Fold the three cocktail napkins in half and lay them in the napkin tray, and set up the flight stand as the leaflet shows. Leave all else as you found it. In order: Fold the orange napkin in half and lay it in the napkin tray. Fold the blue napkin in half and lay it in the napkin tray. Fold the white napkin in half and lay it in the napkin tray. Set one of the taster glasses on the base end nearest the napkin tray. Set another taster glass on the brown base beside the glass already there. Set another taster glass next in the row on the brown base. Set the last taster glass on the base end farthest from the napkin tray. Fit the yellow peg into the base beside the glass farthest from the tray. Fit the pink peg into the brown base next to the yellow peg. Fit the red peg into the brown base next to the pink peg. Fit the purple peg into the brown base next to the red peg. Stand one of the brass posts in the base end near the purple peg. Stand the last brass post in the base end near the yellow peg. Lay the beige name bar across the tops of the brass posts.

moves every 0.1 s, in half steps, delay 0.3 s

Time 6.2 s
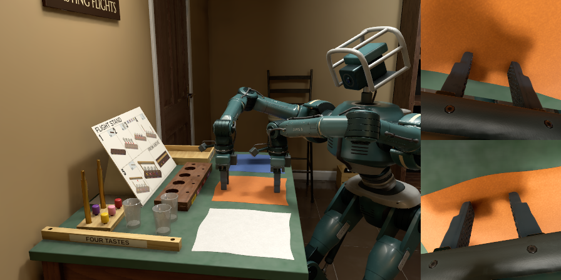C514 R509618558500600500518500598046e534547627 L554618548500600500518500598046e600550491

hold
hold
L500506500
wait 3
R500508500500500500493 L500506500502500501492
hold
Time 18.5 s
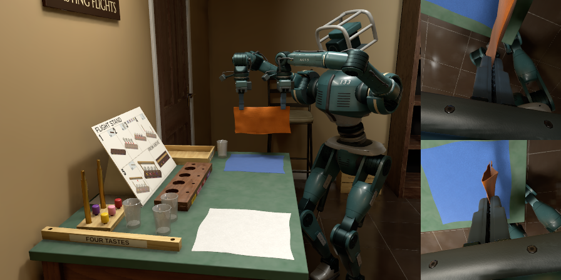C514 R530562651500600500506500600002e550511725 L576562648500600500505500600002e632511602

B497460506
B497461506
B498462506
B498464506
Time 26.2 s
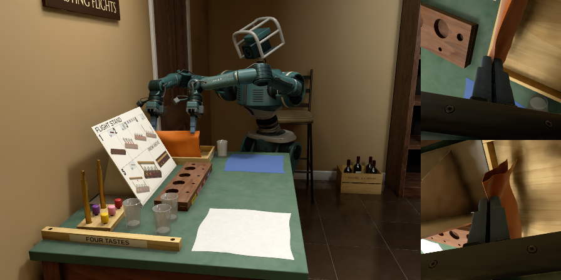C514 R432586643493591458516542589002e459532738 L477586635492590458516543589002e554524646

hold
R500498500
hold
hold
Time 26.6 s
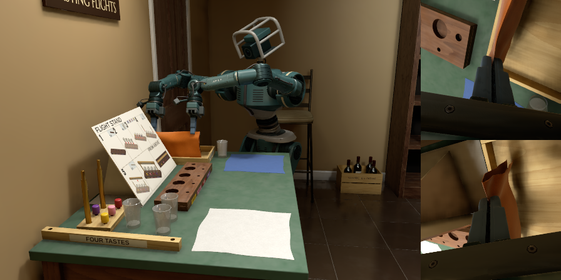C514 R432587643493591458516542589002e459533738 L477586635492590458516543589002e554524646

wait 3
R501512503e499496502 L501512503
R500522507500502500500 L500524507503500499500
R503526518 L503530518
R505526529 L505526527
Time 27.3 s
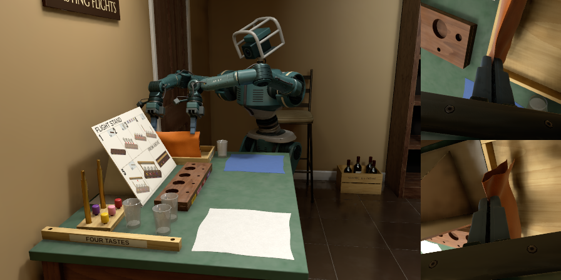C514 R432587644493591458516542589002e459532738 L477587635492590458516543589002e553524646

R506522532 L506522532
R505518529 L505518529
R506516525 L505518527
R505516527 L506518525
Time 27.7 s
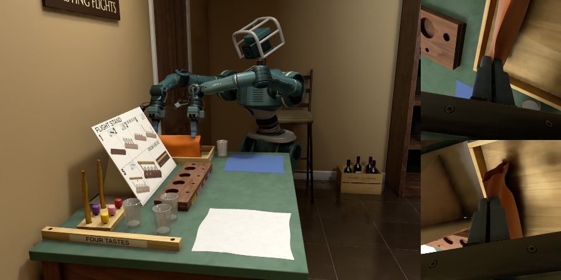C514 R433592649492591458517542589002e455532744 L478592640493591459516542590002e553526646

R504518524 L506520525
R504522524 L504522524
R504524524 L504524524
R504526524 L504524524
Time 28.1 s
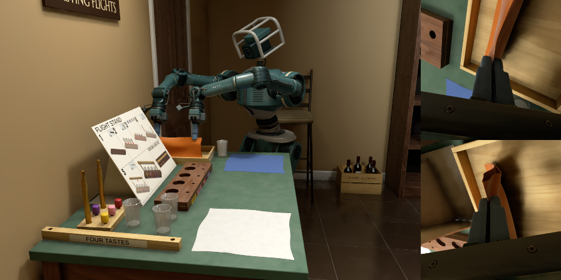C514 R433595653492591458517542589002e453531748 L479596645493591459516542590002e552527646

R504524524 L504522524
R507524523 L504524524
R504528524 L506528525e490506508
R503532525 L506532525e489504510
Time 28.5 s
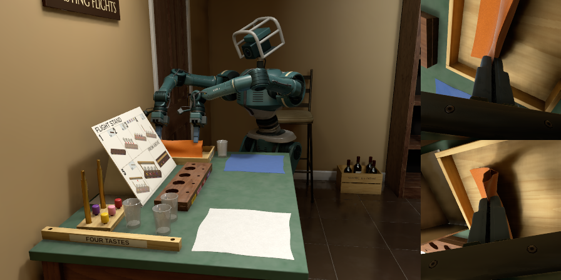C514 R434600658492591458517542589002e451532753 L480601650493591459516542589002e550529647

R505536527 L506534525e487510509
R506532525 L504534524
R504528519 L503528521
R503520514 L502520515
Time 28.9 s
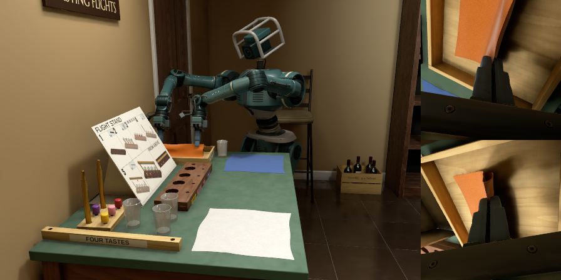C514 R435606663493591458517542589002e449533757 L481607655493591459516542589002e548530649

R503518511 L503516511
R501516510 L502516508
R500510507 L501510506
hold
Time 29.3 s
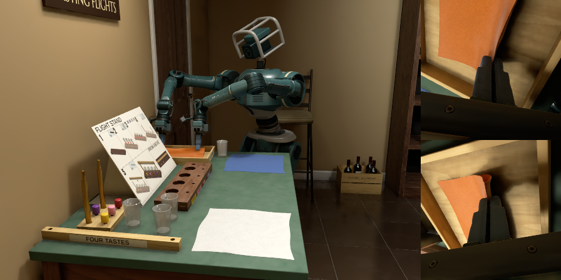C514 R436612667493591458517542589002e448534760 L481612659493591459516541590002e546533650

R500500500
hold
R500500500499500502510 L500500500498500499510
R500500500499500502507 L500500500498500499507
R499500497500500500511 L500500500498500499508
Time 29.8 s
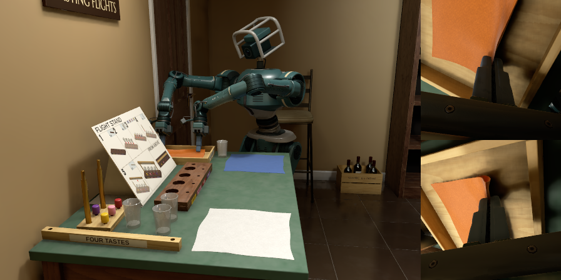C514 R436614668493591458517542589002e448535761 L481614660493591459516541590002e546534650

R501500498500500500500
R501500498500500500505 L500498500499500502505
R500494504 L501494503
R500488507 L502488508
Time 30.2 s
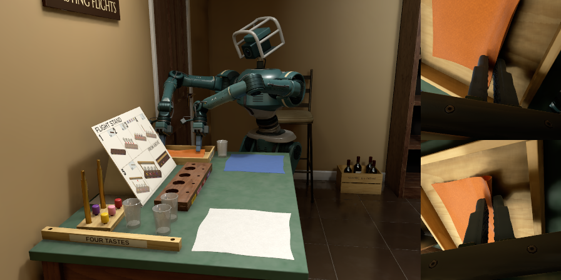C514 R436614668492591458517542589016e448535761 L481614660493591458516542589016e545534651

R502486508 L503486511
R504484509500500500503 L503484511500500500503
R503474511 L501474510
R501462513e501476517 L503462511
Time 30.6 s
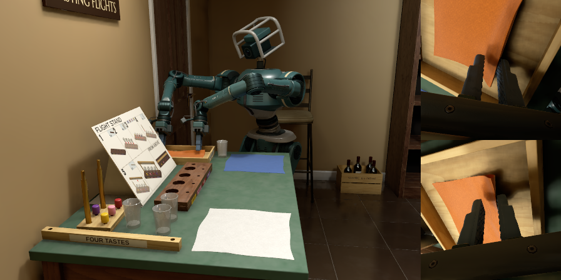C514 R436612669492590458516543589018e448534762 L482613661492590458516543589018e546533651

R504456512e503472518 L503456511
R504452509502498501505e503474514 L504454509501500498505
R501446506510498499500e507474500 L501446506509500496500
R498438499518500497504e513472480 L500438500519500496504
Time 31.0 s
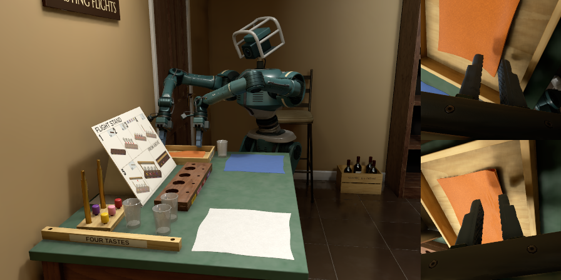C514 R437606671492590458517543589021e448529766 L482606663492590458516543589021e546529651

R500434496522500495500e517472466 L500434496524500496500
R500438496522500495500 L498438496524500496500
R501462498515500495500 L498462499
L498486499506500499500
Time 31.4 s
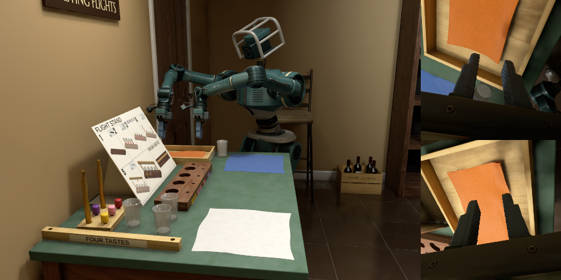C514 R437596672493593464516537592030e449525765 L482596664494593464517537592030e549526650

R500500500 L500500500
hold
hold
hold
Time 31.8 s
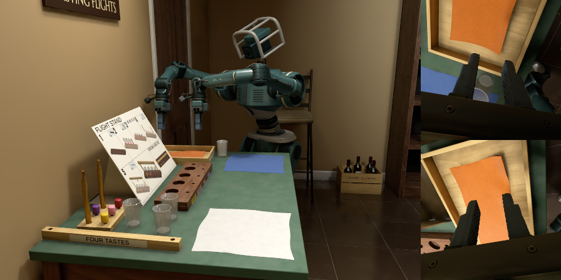C514 R437588672495596474517526595030e451522760 L482587664496597474517526595030e552524648

B500500505
B500500518
B500500537
B500500553
B500500561
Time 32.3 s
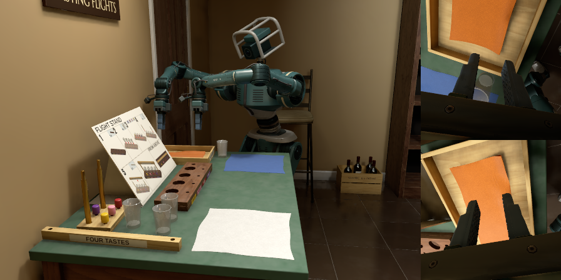C514 R438587671496596474517526595030e451522758 L483587663496597474516526595030e554524648

B500500560
B500500552
B500500537
B500500517
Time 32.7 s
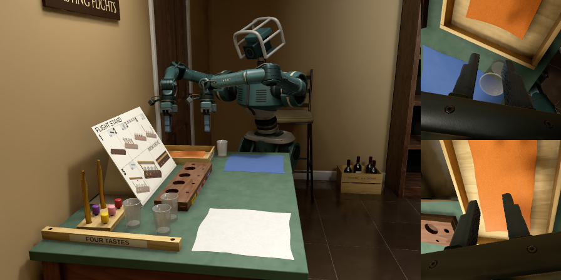C514 R451587651499596474502526596030e452522738 L497588650500597474502526597030e571524646

hold
hold
hold
hold
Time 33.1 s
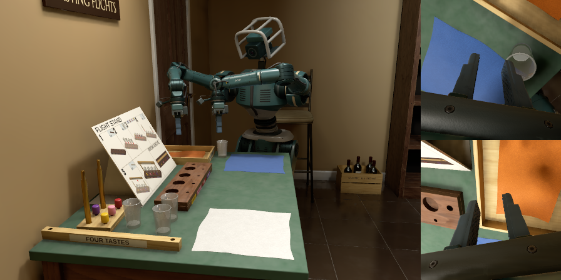C514 R461588641502597474493526596030e453522730 L507588644502597474493526596030e578524646

R535500493504504500503 L534500488504504500503
R567500488510508499505 L567500476510508499505
R586500483513508501500 L587500467512508500500
R583500484513508501503 L586500469512508500503e590502469
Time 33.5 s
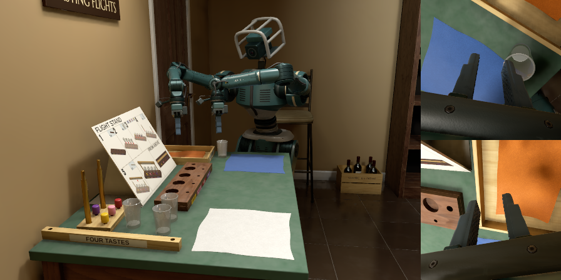C514 R461587641502596474494526596030e454521729 L507588645502597474494526596030e580524645

R581500487513508499500 L582500471513510499500e590502476
R582498485513508499503 L583498469513510499503e590506481
R585500485513508499500 L584500468514508500500e589512485
R583500484512510500500 L583500469512508500500e588512491
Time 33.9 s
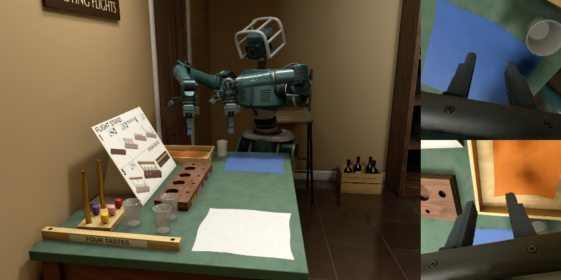C514 R476588638500598481499519598038e460520722 L522588639501598481499519598038e594525639

R582500485512510500500 L583500469512508500500e586514498
R582498485513508499505 L583498469513510499505e586514502
R583500484513508499500 L585500470513510499500e581514506
R581502484512508500500 L582502471510508499500
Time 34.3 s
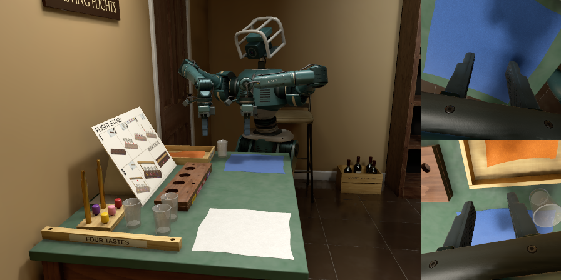C514 R493588635500600490506510599041e471519712 L539588633500600490505510599041e613526636

R568512489507508500500 L568512474507508500500
R555524492503508499500 L553522479503508499500
R546530494500508500500 L545530481501506498500
R544528494500506500500 L541528483498506499500
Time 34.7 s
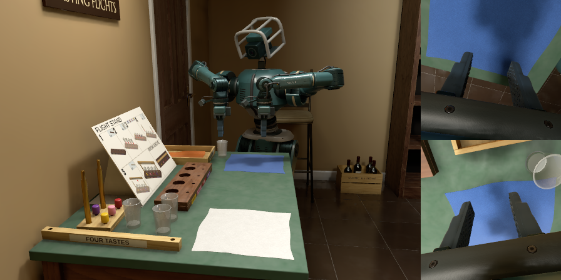C514 R510588632500600499512501599046e484521703 L557588627500600499512501599046e631530637

R528518496 L528518489
L509506496500502500500
hold
hold
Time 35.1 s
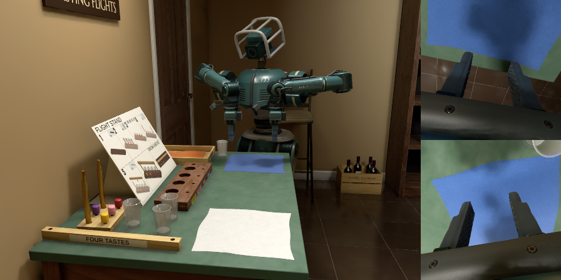C514 R521593631500600501517499599046e491524699 L567593623500600500517500599046e640534639

R501524503 L501526503
R501550506 L501552503
R501566506500502500500 L501566503e498520496
R500564504497502501500 L500564504e493516496
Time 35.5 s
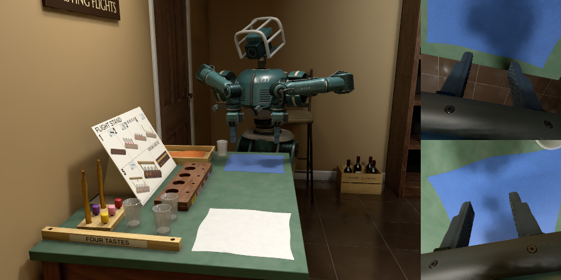C514 R523594631500600500517500598046e492525698 L568594622500600500518500598046e641535639

R500564507 L499564506
R500562507e500522496 L500562504
R501552503 L501552503
R500536500 L502536501
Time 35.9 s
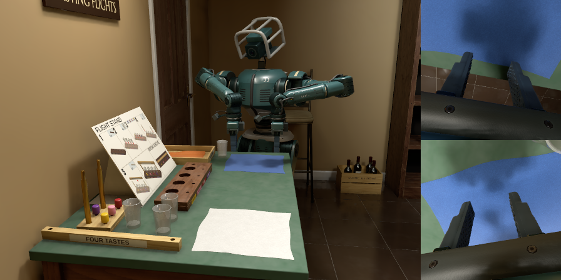C514 R523605632500600500518500598046e491530697 L568606623500600500518500598046e640538639

R500518500 L500518500
hold
hold
hold
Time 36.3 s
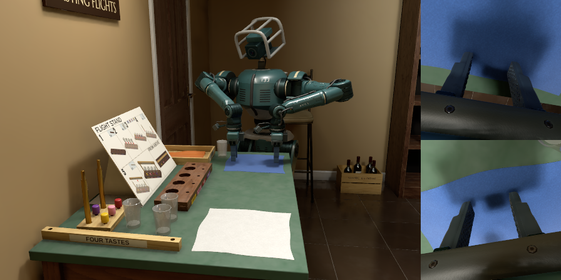C514 R523617633500600499518501598046e491535696 L568617624500600500518500598046e639543638

R500502500 L500500500
R500504500 L500504500
R500506500 L500506500
R500506500 L500508500
R500508500 L500506500
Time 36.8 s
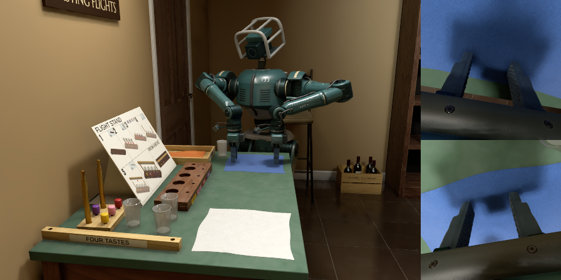C514 R523617633500600499518501598046e491535696 L568617624500600500518500598046e639543638

R500508500 L500506500
R500508500 L500506500
R500506500 L500508500
R500508500 L500510500501498498500
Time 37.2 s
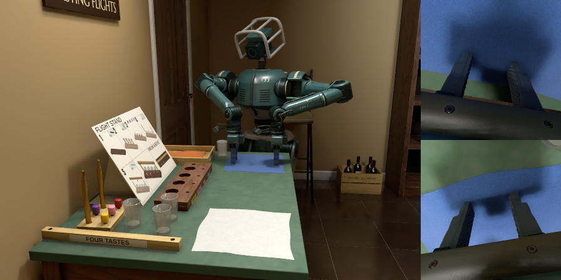C514 R523619633500600499518501598046e491536696 L568619624500600500518500598046e639543638

hold
L500508500
hold
hold
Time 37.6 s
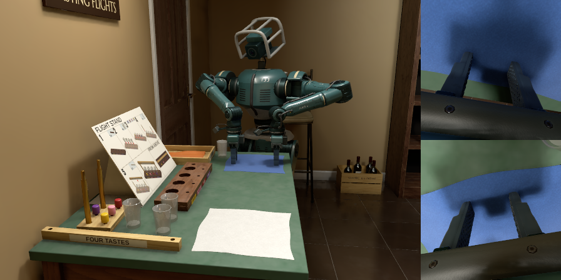C514 R523619633500600499518501598046e492536696 L568619624500600500517500599046e638543637

R500506500501500498493 L500508500500500500493
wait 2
L501506498
R501508503502500501493 L501506498502500501493
hold
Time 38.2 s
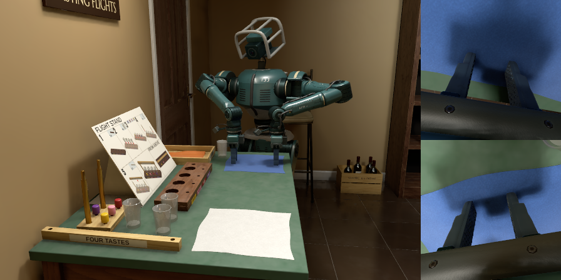C514 R523619632500600499518501598039e491536696 L568619624500600499517501598040e638543637

R501506503 L502506501
hold
R502506501501500498494 L502508501501500498494
hold
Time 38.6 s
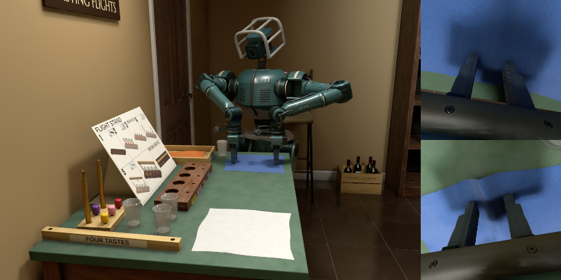C514 R523619633500600499518501598033e492536696 L568619624500600500517500598033e638543638

R499508502
hold
R499506502502500501494 L502506501500500500494
L502508501
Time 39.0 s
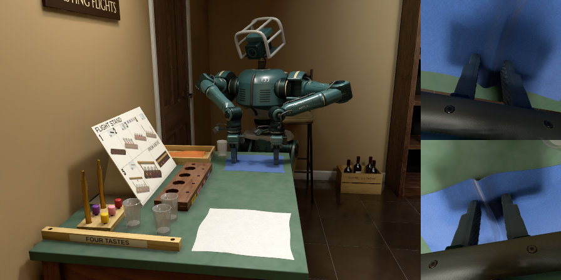C514 R523619633500600499518501598028e492536696 L568619624500600500517500598028e638543637

R500508500
hold
R502508501501500498493 L502508501503500499494
hold
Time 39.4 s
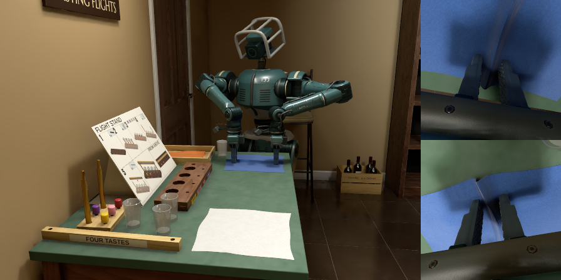C514 R523619633499600499518501598022e492536696 L568619624500600499517501598022e638543637

R501506503
hold
R500508500500500500495 L502506501500500500494
hold
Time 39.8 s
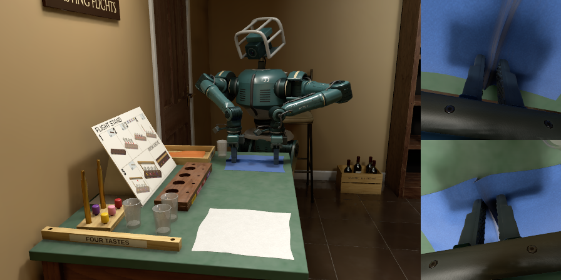C514 R523619633500600499518501598016e492536696 L568619624500600500517500599016e638543637

L502508501
R499506502
R499506502503500499496 L502508501501500498497
hold
